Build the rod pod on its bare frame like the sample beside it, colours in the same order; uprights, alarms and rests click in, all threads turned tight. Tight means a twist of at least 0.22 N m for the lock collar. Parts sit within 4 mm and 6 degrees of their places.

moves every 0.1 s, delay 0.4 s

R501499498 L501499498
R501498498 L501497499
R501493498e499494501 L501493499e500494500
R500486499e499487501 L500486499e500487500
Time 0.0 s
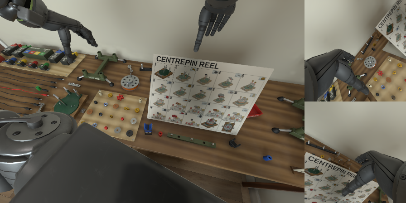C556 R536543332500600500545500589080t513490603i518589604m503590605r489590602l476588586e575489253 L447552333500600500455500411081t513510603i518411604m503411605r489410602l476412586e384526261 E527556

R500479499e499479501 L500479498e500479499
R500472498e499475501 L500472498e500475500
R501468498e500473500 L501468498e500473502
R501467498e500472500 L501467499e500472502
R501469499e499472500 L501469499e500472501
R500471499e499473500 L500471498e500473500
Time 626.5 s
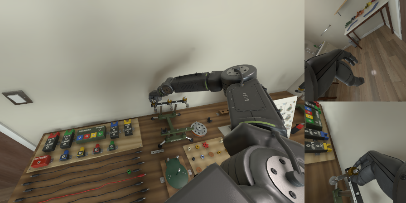C543 R504631386500600500424500565011t509523604i514556605m506538553r491536547l482536543e575554331 L302609231501600499582500558044t512489605i520433605m506432605r492466555l482467550e379549196 E470543

hold
Rt507520493i503480493
R503499500500500500500t500501500i501500500
Rt500499500i500501500
R503500500500501500500t500498500i500501500
Rt500498500i500501500
R502499500t500497500i500501500
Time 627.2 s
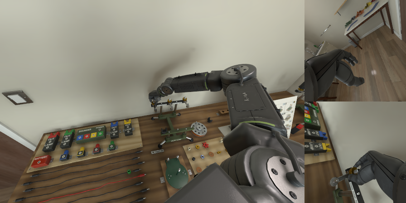C543 R503631386500600500425500566011t514523604i512556605m506538553r491536547l482536543e575554331 L302609231501600499582500558044t512489605i520433605m506432605r492466555l482467550e379549196 E470543

R502494499t500493500i500506500m500499503r500499503l500498502
R501487499t499495500i500506499m500498506l500499502
R501480499i500504499m500498506r500498506l500499504
R501477499i500499500m499500505r500500504
R501482499m499501504r500500503l501498503
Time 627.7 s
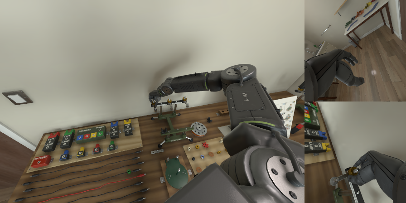C543 R504631387500600500426500567016t514521604i513560606m506538553r491536547l482536543e575554331 L302609231501600499582500558044t512489605i520433605m506432605r492466555l482467550e378549197 E470543

Rr500500502l501499502
Ri500499500l501499502
Rr500500502
Rr500500501l500500501
Rl500500501
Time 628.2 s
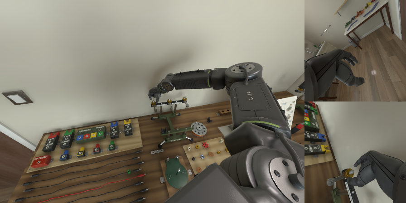C543 R504625387500600500426500567022t513516604i513564605m505536561r491535553l482533547e577551330 L302609231500600499582500558044t512489605i520433605m506432605r492466555l482467550e378549197 E470543

R501492499r500499501
R501480499
R501466499
R501457499
R501452498
R501449499
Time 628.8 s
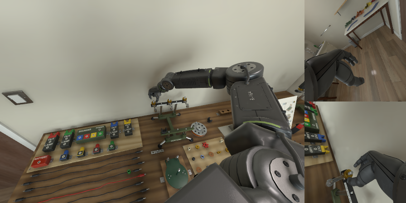C543 R504624386500600500426500567022t513516604i513563605m505537562r492534555l482532550e577551330 L302609231500600499582500558044t512489605i520433605m506432605r492466555l482467550e378549197 E470543

R501451499
R501454499
R501464499500500500500
R501478499
hold
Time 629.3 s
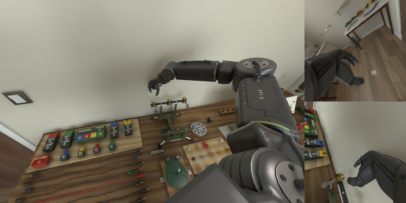C543 R503607386500600500426500567022t513516604i513563605m505537562r492533556l482532550e580547328 L302609231500600499582500558044t512489605i520433605m506432605r492466555l482467550e378549197 E470543

R501497499
hold
hold
Ri500501500m500500501
Rt500494501i501507501m500500510
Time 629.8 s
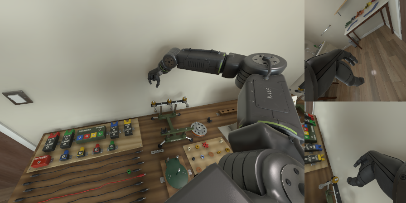C543 R503594386500600500426500567022t513516604i513563605m505537562r492533556l482532550e581543327 L302609231501600499582500558044t512489605i520433605m506432605r492466555l482467550e378549197 E470543

Rt500485501i503516501m499509528
Rt500478500i503519500m499533539
Rt500480498i505517498m500550531
Ri505510498m501539514
Rm502524502
hold
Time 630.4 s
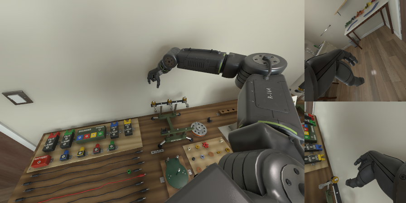C543 R503594386500600500426500567039t513506605i515575607m504540583r492533556l482532550e581543327 L302609231500600499582500558044t512489605i520433605m506432605r492466555l482467550e378549197 E470543

hold
R496510486500491500500t500505501i500498500m500499499e500501500
R491522471500482500500t500511501i500493501m500492500e503505499
R484536454500470500500t500515501i500488501m500488500
R480545443500463500500t500513500i500487500m500488500
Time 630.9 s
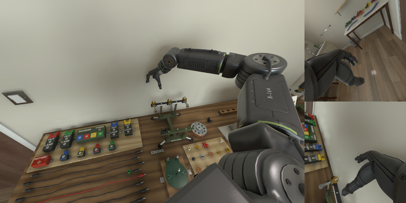C543 R503594386500600500426500567080t513490603i520589605m506589606r492533556l482532550e581543327 L302609231500600499582500558044t512489605i520433605m506432605r492466555l482467550e378549197 E470543

R477551436500458501500t500512500i500489500m500488500
R475553433499457501500t500513500i500490500m500488500
R475553432499456501500t500508500i500488500m500488500
R475553432499456500500t500505500i500493500m500493500e477523512
R475553432499456500500t500503500i500495500m500495500e469524514
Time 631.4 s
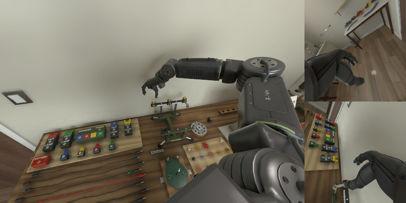C543 R498605372501600500408501539056t513506605i520574605m506576605r492533556l482532550e583546327 L302609231500600499582500558044t512489605i520433605m506432605r492466555l482467550e378549197 E470543

R475553432500456501500t500504499m500498499r500500499e464527514
R475553431499456501500t501516496i499491498m500492498r500500498l500501499e459531513
R475553431499455501500t500502500i500497500m500498500r500501500l500501500e454535511
R475553432499456501500t500496501i500501500m500500501r500500501l500500501e446536509
R475553433500456501500r500500501e441538505
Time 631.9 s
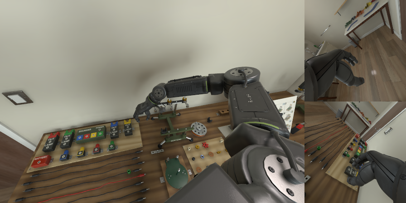C543 R487628345501600500402501479033t513517605i520562606m506563605r492533556l482532550e576555330 L302609231500600499582500558044t512489605i520433605m506432605r492466555l482467550e378549197 E470543

R475554433500456501500
R476553435500458500500t500499500
R480550444500465500500
R486543457500473501500
R493529474500484501500
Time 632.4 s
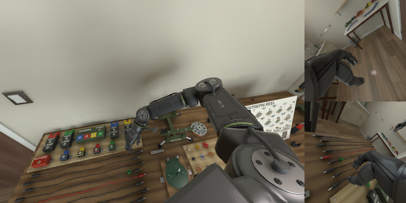C543 R477650317500600500434500425029t513519604i520560605m506560605r492534556l482533550e557568335 L302609231500600499582500558044t512489605i520433605m506432605r492466555l482467550e379549197 E470543

R498514488500492501500
R500504496
hold
hold
hold
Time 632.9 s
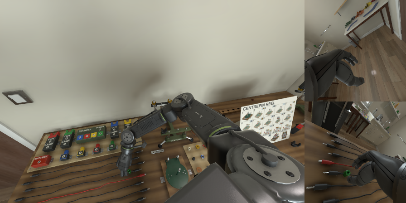C543 R470668298500600500471500404029t513518604i520560605m506560605r492534556l482533550e537584331 L302609232501600499582500558044t512489605i520433605m506432605r492466555l482467550e379549197 E470543

hold
hold
R502500501
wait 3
R501509499
R502518498e493508495
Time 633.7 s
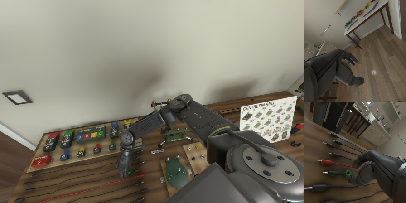C543 R470668298500600500472500404029t513518604i520560605m506560605r492534556l482533550e535585330 L302609232501600499582500558044t512489605i520433605m506432605r492466555l482467550e379549197 E470543

R502522498e492512493
R502519498500500500500
R501512499
hold
hold
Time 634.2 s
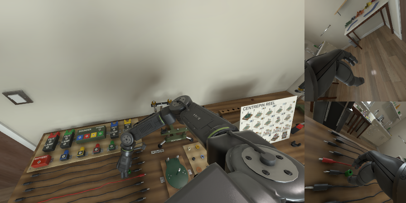C543 R470672298500600500472500404029t513518604i520560605m506560605r492534556l482533550e535586329 L302609231501600499582500558044t512489605i520433605m506432605r492466555l482467550e379549197 E470543

R501500500
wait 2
Rt500505500i500495500m500495500
hold
Ri500495500m500495500
Rt500504500i500495500m500495500
Ri500495500m500495500
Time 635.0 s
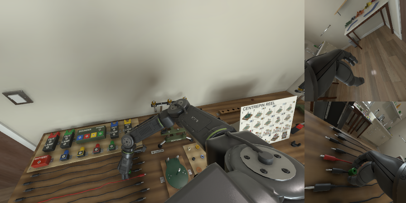C543 R470676298500600500472500404029t513518604i520560605m506560605r492534556l482533550e533589328 L302609232501600499582500558044t512489605i520433605m506432605r492466555l482467550e379549197 E470543

Rt500503500i500495500m500495500
Rt500504500i500495500m500495500
Rt500499500i500495500m500494500
Rt500503499i500499499m500498499
Rt501509498i499498499m499498498r500500498l501500498
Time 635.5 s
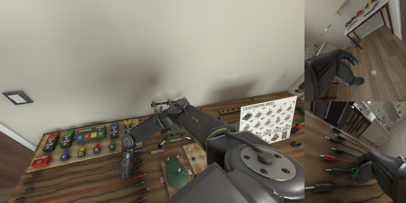C543 R470676298500600500472500404015t513525604i520552605m506552605r492534556l482533550e533589328 L302609232501600499582500558044t512489605i520433605m506432605r492466555l482467550e379549197 E470543

Rt501515496i499497498m499497497
Rt501513496i499495498r500500497l501500498
Ri499493498m500494498l501500498
Rr500500498
Rr500500498l500500498
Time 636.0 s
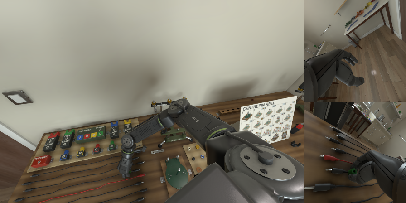C543 R470676298500600500472500404012t513525604i520550605m505549605r492534555l482533550e533589328 L302609232501600499582500558044t512489605i520433605m506432605r492466555l482467550e379549197 E470543

Rm500494497r500500498l500500498
hold
Rr500500498l500500498
R503498500
R508491502500502500500
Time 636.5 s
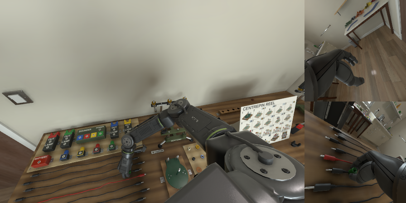C543 R470676298500600500472500404010t513527604i520550606m505549605r492533552l483533547e533589328 L302609232501600499582500558044t512489605i520433605m506432605r492466555l482467550e379549197 E470543

R517482505500505500500r500501498l500501499
R534474511500512500500
R550468517500517500500e562470514
R562466522500522500500e577465509
R568464524499524500500e584464500
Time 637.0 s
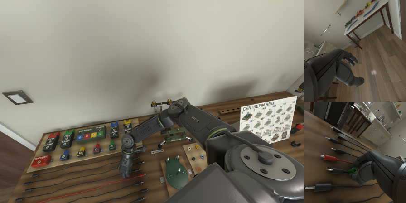C543 R471676298500600500471500404010t513527604i520549605m505549605r492533549l482533544e534589328 L302609232501600499582500558044t512489605i520433605m506432605r492466555l482467550e379549197 E470543

R570464526499525500500e587465489
R570464528499525500500e586468478
R568464532499525500500e582469469
R565465537499524500500e574472463
R562466543499524500500e564474460
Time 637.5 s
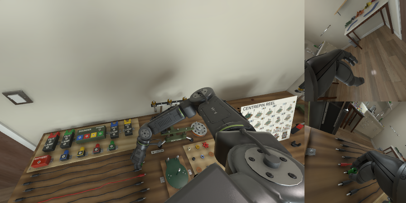C543 R489663305500600501450500413010t513527604i520549605m505549605r492534548l482534544e559577332 L302609231501600499582500558044t512489605i520433605m506432605r492466555l482467550e379549197 E470543

R559467548499524500500
R556467553499523500500
R553468557499522500500
R549469560499522500500
R546470563500521500500
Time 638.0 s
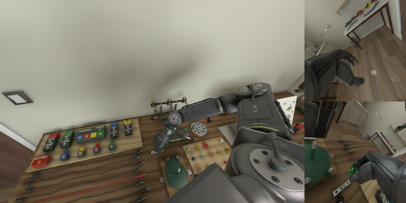C543 R516649319499600500423499436010t513527604i520549605m505549605r492534548l482534544e592564321 L302609231501600499582500558044t512489605i520433605m506432605r492466555l482467550e378549197 E470543

R543471565500521499500
R541471567500520499500
R539471568500520499500
R539471568500520500500
R537473566500519500500
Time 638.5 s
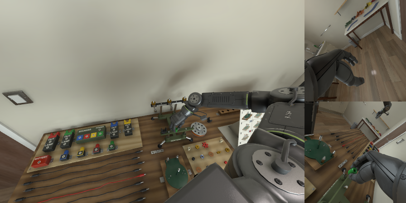C543 R536636342498600499407498463010t513527604i520549605m505549605r492534548l482534544e605559308 L302609232500600499582500558044t512489605i520433605m506432605r492466555l482467550e378549197 E470543

R536477562500518500500
R528486550500515500500e481498521
R520496535501511500500e483500517
R511501520501506499500
hold
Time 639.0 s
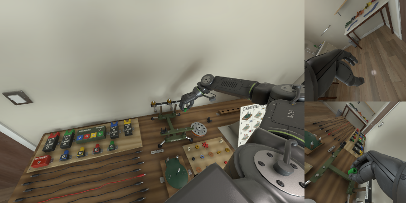C543 R552625370498600498400498491010t513527604i520549605m505549605r492534548l482534544e603558311 L302609232500600499582500558044t512489605i520433605m506432605r492466555l482467550e378549197 E470543

hold
hold
Ri498493497m500495498r500501499l500501499
hold
hold
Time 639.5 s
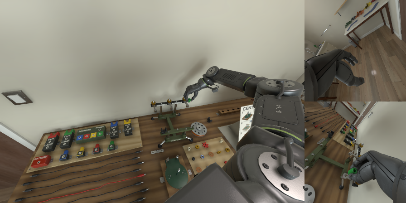C543 R560622384498600498400498505010t513527604i520549605m505549605r492534548l482534544e597558317 L302609231500600499582500558044t512489605i520433605m506432605r492466555l482467550e378549197 E470543

hold
hold
R500499498
hold
hold
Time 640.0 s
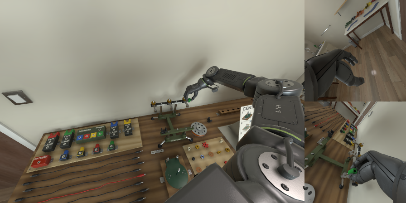C543 R560622384498600499400498506010t513526604i519549605m506549605r492535547l482535543e597558317 L302609231500600499582500558044t512489605i520433605m506432605r492466555l482467550e378549197 E470543

hold
R500500499
R500502499
R500504499
R501506499
R501506499
R500506499
R500506499
R500506499
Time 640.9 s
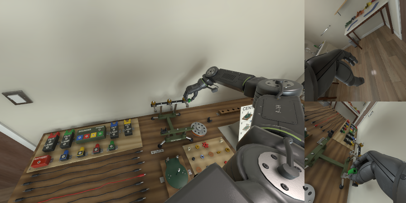C543 R560622384498600499400499505010t513526604i519549605m506549605r492535547l482535543e597558317 L302609231500600499582500558044t512489605i520433605m506432605r492466555l482467550e378549197 E470543

R500507499
R500506499
R501506499
R501506499
R501507499
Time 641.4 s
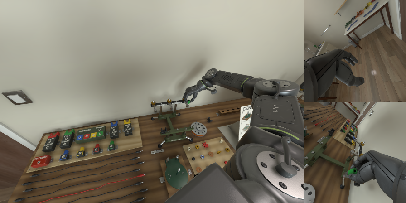C543 R560625384498600499400498506010t513526604i519549605m506549605r492535547l482535543e596559317 L302609231500600499582500558044t512489605i520433605m506432605r492466555l482467550e378549197 E470543

R500507499
R500506499
hold
R501502499
hold
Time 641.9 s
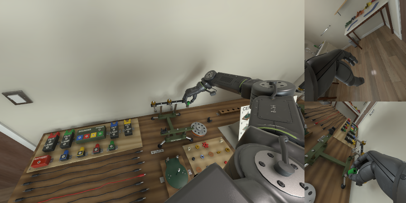C543 R560628384498600499400498505010t513526604i519549605m506549605r492535547l482535543e595560318 L302609231500600499582500558044t512489605i520433605m506432605r492466555l482467550e378549197 E470543

hold
hold
Rt500509498i499495499m500496499r500501500
R500499499500499500500t500503499i500498499m500499499
Rt500499500i500501500m500501500r500499500
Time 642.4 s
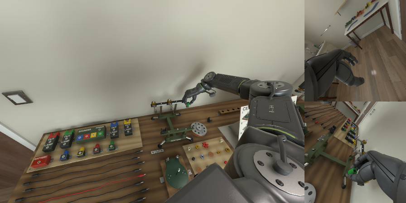C543 R560630384498600499400498505010t513526604i519549605m506549605r492535547l482535543e595560318 L302609231500600499582500558044t512489605i520433605m506432605r492466555l482467550e378549197 E470543

R500498499500500501500t500499500m500501500r500499500
R501494499t500499500i500502500m500502500
R501489499500501500500t500498500i500502500m500503500
R501482499t500494500i500507500m500508500r500500501l500500501
R501479498t500493500i500509500m500510500r500499503l501498502
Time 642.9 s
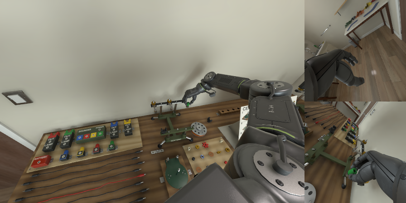C543 R560630384498600499400498505012t513525604i520550605m506550605r492535547l482535543e595560318 L302609231500600499582500558044t512489605i520433605m506432605r492466555l482467550e378549197 E470543

R501483498t500496500i500507500m500507500r499501504l500499503
R501490499r500499505
Rl500499505
Rr500499503
hold
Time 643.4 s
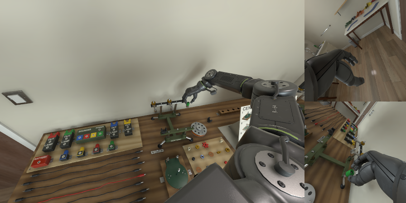C543 R560625384498600499400498506025t513520604i520557605m506557605r492534548l482534544e596559317 L302609231500600499582500558044t512489605i520433605m506432605r492466555l482467550e378549197 E470543

Rr500500502
R502491499500503500500t500499500i500501500m500501500
R506476501500508500500
R513464504500517500500
R522460507500528500500
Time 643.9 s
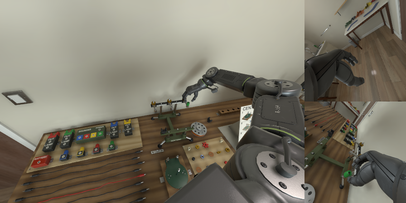C543 R560623384498600499400498506030t512518604i520560605m506561605r492534554l482532549e597558317 L302609231500600499582500558044t512489605i520433605m506432605r492466555l482467550e378549197 E470543

R528464510500536500500
R532470512500541500500
R532476513500543500500
R532479513500544500500
R532482511500544500500
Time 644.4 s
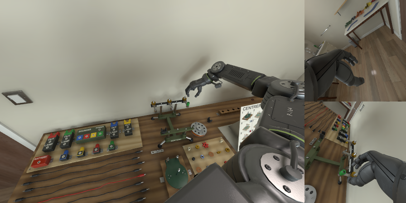C543 R565612386499600499404499527031t512517604i520561605m506561605r492533555l482532550e601556313 L302609231500600499582500558044t512489605i520433605m506432605r492466555l482467550e378549197 E470543

R531484510500543499500
R531487507500543499500
R530490505500543500500
R529494503500544500500
R529497502500544500500
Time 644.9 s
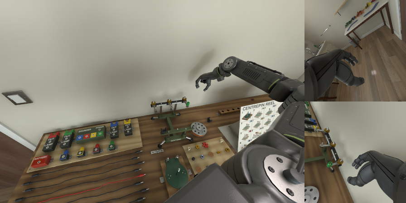C543 R578603392498600499436500577031t512517604i520561605m506561605r492533555l482532550e608555303 L302609232500600499582500558044t512489605i520433605m506432605r492466555l482467550e378549197 E470543

R527500499500544499500e502503496 Le499500501
R527504497500543499500
R526507494500544499500
R526511492500544500500
R525513490500544500500
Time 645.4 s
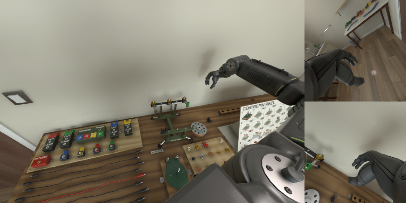C543 R590600394499600499493501600031t512517604i520561605m506562605r492533555l482532550e611555299 L302609232500600499582500558044t512489605i520433605m506432605r492466555l482467550e378549197 E470543

R524516488500543499500
R523522487500543499500
R523532487500544499500
R521547488500541499500
R519563489500536499500
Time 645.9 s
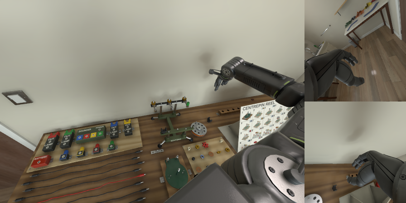C543 R600604392498600500552501585031t512517604i520561605m506562605r492533555l482532550e612555298 L302608232500600499582500558044t512489605i520433605m506432605r492466555l482467550e378549197 E470543

R515576491500528500500
R511582493500520500500e475513532
R508584495500513500500
R505583496500508500500
R503578497500505500500
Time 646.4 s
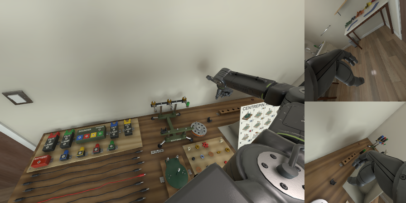C543 R609621387500600500590500544031t512517604i520561605m506562605r492533555l482532550e608556304 L302608232500600499582500558044t512489605i520433605m506432605r492466555l482467550e378549197 E470543

R501569498
R500551498
R500529498
hold
hold
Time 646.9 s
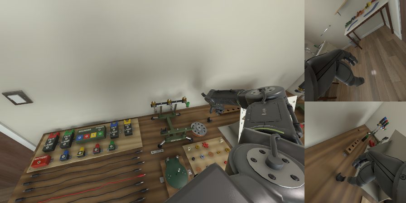C543 R611656386499600500596501528031t512517604i520561605m506562605r492533555l482532550e596565317 L302609232500600499582500558044t512489605i520433605m506432605r492466555l482467550e378549197 E470543

hold
hold
R501511499500501499500
R501523499
R501528499
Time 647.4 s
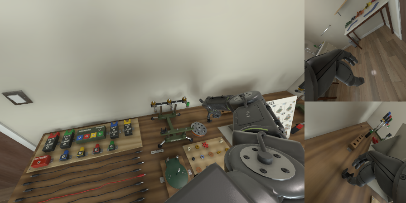C543 R611666385499600500596501528031t512517604i520561605m506562605r492533555l482532550e588573321 L302609231500600499582500558044t512489605i520433605m506432605r492466555l482467550e378549197 E470543

R500525499
R500516499
hold
hold
hold
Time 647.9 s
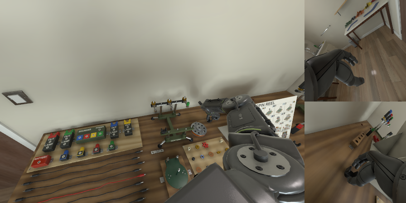C543 R612673385500600500596500527031t512517604i520561605m506562605r492533555l482532550e584578322 L302609231500600499582500558044t512489605i520433605m506432605r492466555l482467550e378549197 E470543

hold
Rt500503500i500497500m500497500
Rt500505500i500495500m500494500
Ri500495500
Rt500504500i500495500m500494500
R501499499t500504500i500495500m500494500
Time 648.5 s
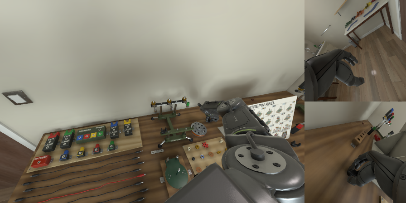C543 R612676385500600500596500527031t512517604i520561605m506561605r492533555l482532550e581583322 L302609231500600499582500558044t512489605i520433605m506432605r492466555l482467550e378549197 E470543

Rt500504500i500495500m500494500
Rt500501500i500495500
Ri500498500m499498499
Rt501507498i500498499m499496498
Rt501514496i499496498m499494497r500500498l501501498
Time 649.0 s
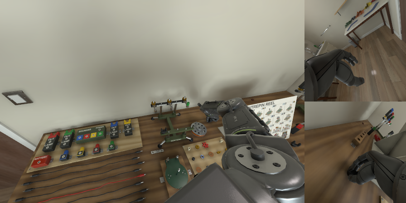C543 R612676385500600500596500527017t513523604i520554605m506553606r492533555l482532550e581583322 L302609231500600499582500558044t512489605i520433605m506432605r492466555l482467550e378549197 E470543

Rt502517495i499494498m500493497
Ri499493498r500500497
Rt501515496l500500498
Rr500500498
Rr500500498l500500498
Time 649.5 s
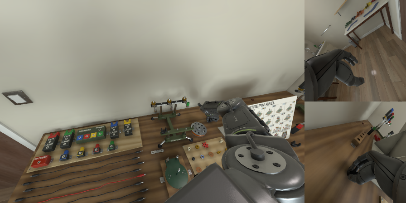C543 R612676385500600500596500527014t513524604i520552605m505551605r492533554l482533548e581583322 L302609231500600499582500558044t512489605i520433605m506432605r492466555l482467550e378549197 E470543

hold
Rr500500498l500501498
R500493499
R500481499r500501498l500501498
R499463499500499500500
R497445497500497500500e536452491
R491432493500494500500r499501499l500501499
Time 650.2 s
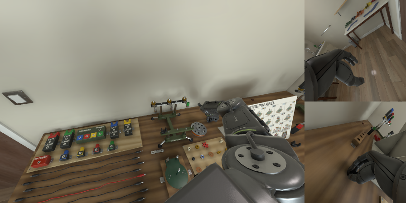C543 R612676385500600500596500527013t513525604i520552605m506551605r492533550l482534545e581583322 L302609231500600499582500558044t512489605i520433605m506432605r492466555l482467550e378549197 E470543

R484426489500490500500
R472429483499483500500
R460437477499475501500
R449451471499468501500r500501499
R441468467499463501500
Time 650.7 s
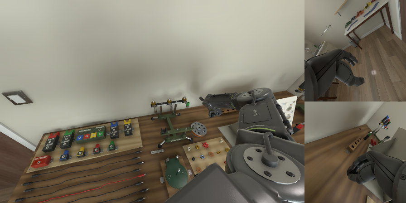C543 R610658385501600500595499531013t513525604i520552605m506551605r492535548l482535543e592569319 L302609231500600499582500558044t512489605i520433605m506432605r492466555l482467550e378549197 E470543

R436483465499460501500
R433493464499459501500
R433498463498458501500
R433500463498458501500
R433500463498458502500e502501495
